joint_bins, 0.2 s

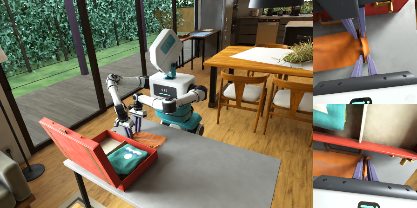R joints 111 21 -121 87 -57 76 51, 447 -111 797, -21 0 -98, 3 -100 0, 16. L joints 94 -9 -94 95 -98 88 -74, 355 -123 796, 21 0 -98, 4 -100 1, 17. Torso joints 228. Base. Camera 1317 820 1672, -71 -55 -45, -58 81 -7

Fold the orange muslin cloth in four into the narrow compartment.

128 128 128 128 128 128 128 25 128 129 128 130 128 128 129 27 128 128 128 128
